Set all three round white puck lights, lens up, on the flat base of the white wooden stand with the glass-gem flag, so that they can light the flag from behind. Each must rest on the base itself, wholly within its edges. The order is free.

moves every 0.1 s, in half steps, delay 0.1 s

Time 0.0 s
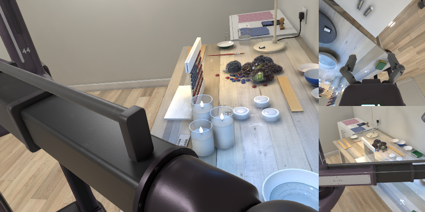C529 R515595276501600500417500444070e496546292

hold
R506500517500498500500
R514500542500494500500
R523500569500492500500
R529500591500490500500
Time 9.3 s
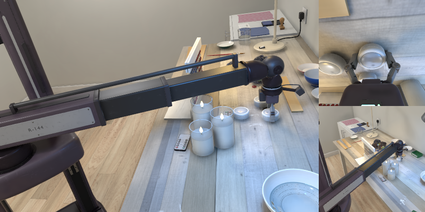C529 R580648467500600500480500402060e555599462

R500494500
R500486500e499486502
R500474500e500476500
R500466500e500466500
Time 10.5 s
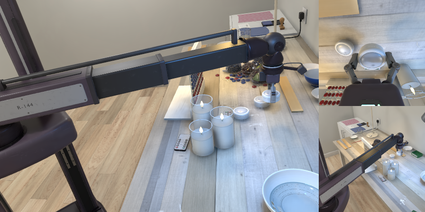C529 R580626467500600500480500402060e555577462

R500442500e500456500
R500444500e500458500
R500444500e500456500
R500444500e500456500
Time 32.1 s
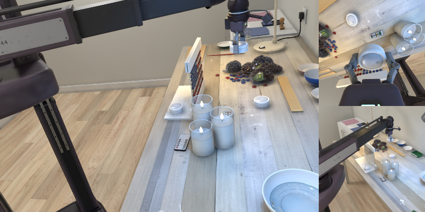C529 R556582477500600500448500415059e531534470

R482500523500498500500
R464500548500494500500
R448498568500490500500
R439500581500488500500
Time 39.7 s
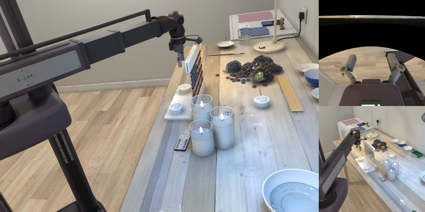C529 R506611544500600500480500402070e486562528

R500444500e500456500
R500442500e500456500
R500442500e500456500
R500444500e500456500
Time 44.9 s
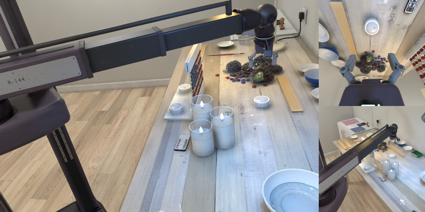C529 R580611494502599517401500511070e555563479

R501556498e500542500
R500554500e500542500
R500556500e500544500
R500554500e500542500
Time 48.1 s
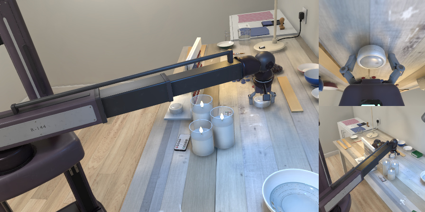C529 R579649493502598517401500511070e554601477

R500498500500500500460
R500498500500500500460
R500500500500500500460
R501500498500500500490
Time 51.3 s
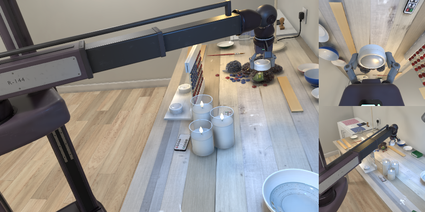C529 R580606493502598518401500511059e554558477

R500444500e500458500
R501442498e501456498
R499444497e501458498
R500442500e498456499
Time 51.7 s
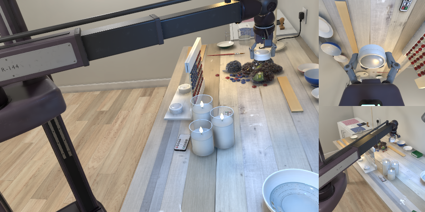C529 R580596492502598518401500511059e554548477

R500444500e500458500
R500446500e500456500
R500452500e499456502
R500462500e499462502
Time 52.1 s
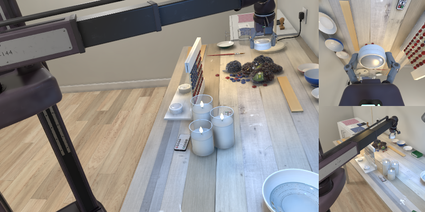C529 R580586493502598518401500511059e554538477

R500476500e500476500
R500488500e500488500
hold
hold
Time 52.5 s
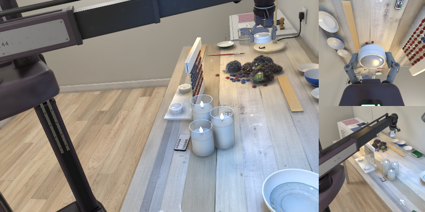C529 R580583493502598517401500511059e554535477

hold
R473500509500502500500
R441500520500504500500
R415498532500506500500
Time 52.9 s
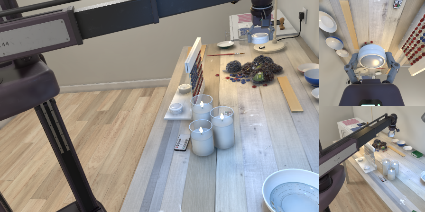C529 R574583495502599517401500512059e548535479

R400500537500506500500
R392500540500506500500
R385500542500506500500
R383498543500508500500
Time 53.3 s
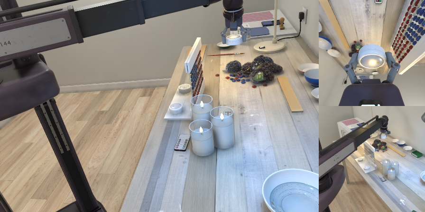C529 R550583504503599517401500517059e525535487

R385498542500508500500
R385498542500508500500
R385500542502508501500
R387500542502506501500
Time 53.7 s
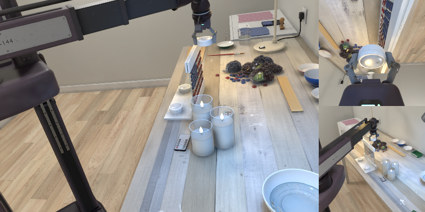C529 R524583513505598517403501523059e500535494

R392500540499506502500
R408498533499506502500
R428498526502504501500
R453500516502502501500
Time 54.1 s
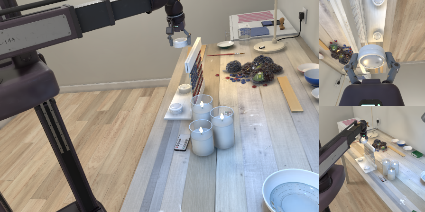C529 R504583521505598517404500527059e480535500

R472500511500502500500
R488500504
hold
hold
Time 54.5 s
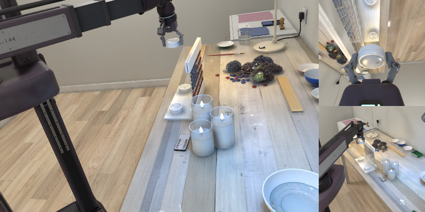C529 R500583522505598517404500528059e476535501

hold
hold
R500506500e500506500
R500514500e500514500
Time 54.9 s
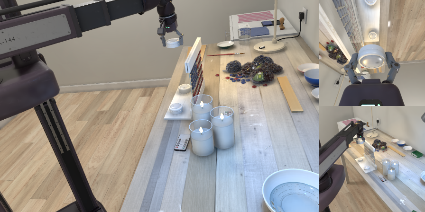C529 R500583522505598517404500528059e476535501

R500522500e500524500
R500532500e500532500
R500540500e500540500
R501548498e502542501
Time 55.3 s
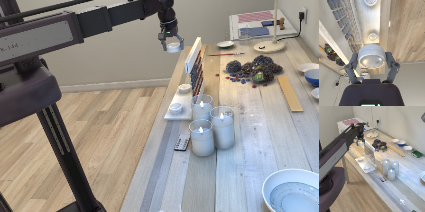C529 R500590522505598517404500528059e476542501

R501554498e502544501
R500556500e501544503
R500554500e501542503
R500556500e502544501
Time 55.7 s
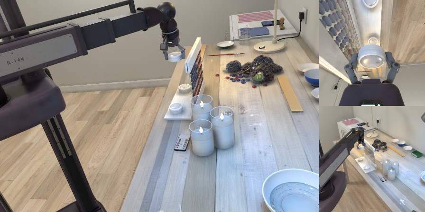C529 R500600522505599516404500528059e476552501

R500554500e500544500
R500554500e500544500
R500554500e500542500
R501556498e502542501
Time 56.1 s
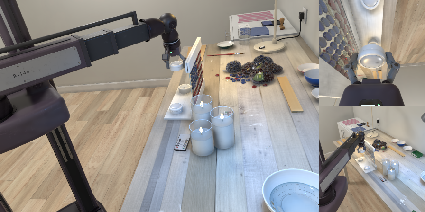C529 R500609522505599516404500528059e476559501

R501556498e502544501
R500556500e500544500
R500556500e500542500
R500554500e500544500
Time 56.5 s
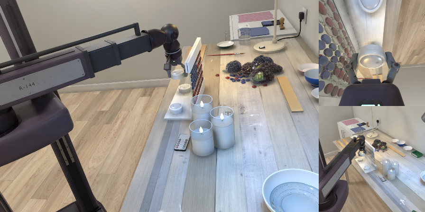C529 R500620522505599516404500528059e477572501

R500556500e500542500
R500554500e500544500
R500554500e500542500
R500554500e500542500
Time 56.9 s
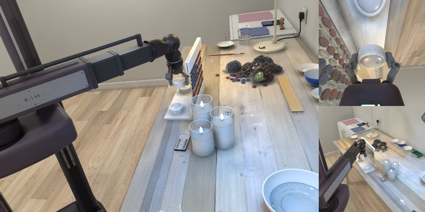C529 R500630522505599516404500528059e477582501

R501554498e500542500
R501554498e500544500
R500554500e500544500
R500548500e500544500
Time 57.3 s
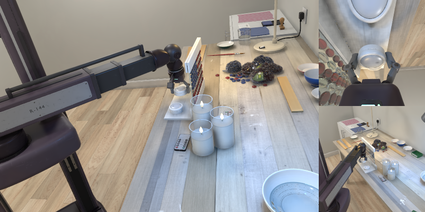C529 R500640522505599516404500528059e477592501

R500538500e499540497
R500526500e499526497
R500512500e500514500
hold
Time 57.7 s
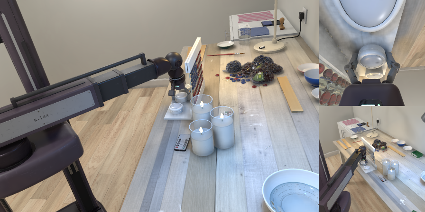C529 R500646522505598517404500528060e477598501

hold
R500500500500500500510
hold
hold
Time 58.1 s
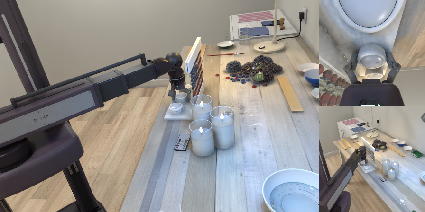C529 R500646522505598517404500528068e477598501

hold
hold
hold
R501496498
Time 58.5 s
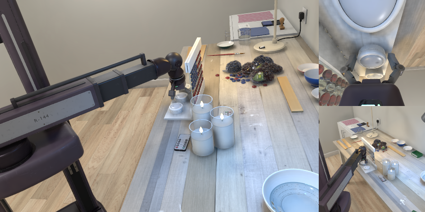C529 R500646522505598517404500528070e477598501

R501486498e500486500
R498472499e500472500
R498456499e498462499
R500444500e499456497
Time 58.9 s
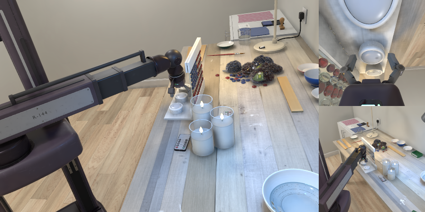C529 R500641522505598517404500528070e476593501

R500442500e501456498
R500444500e501456498
R500444500e501458498
R500444500e500458500
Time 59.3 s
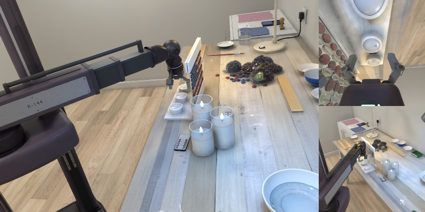C529 R500630522505598518404500528070e476582500

R500444500e500456500
R501452498e502456501
R501466498e501466503
hold
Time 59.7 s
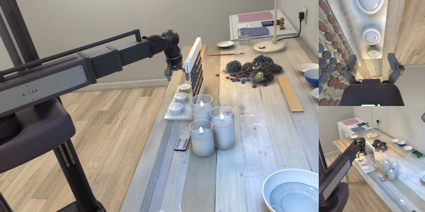C529 R500621522505598517404500528070e476573500

hold
hold
hold
R500498500
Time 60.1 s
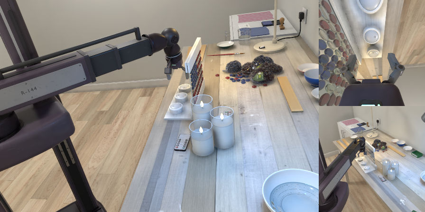C529 R500621522505598517404500528070e476573501

hold
hold
hold
hold
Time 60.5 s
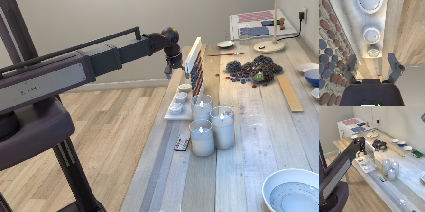C529 R500621522505598517404500528070e476573501

hold
hold
hold
hold
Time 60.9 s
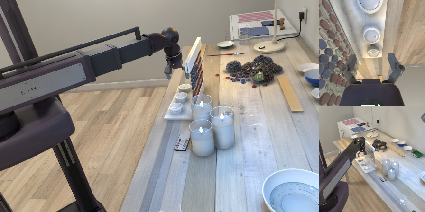C529 R500621522505598517404500528070e476573501

hold
hold
hold
hold
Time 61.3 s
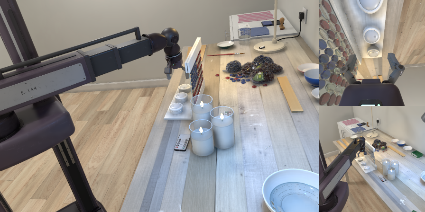C529 R500621522505598517404500528070e476573501

done
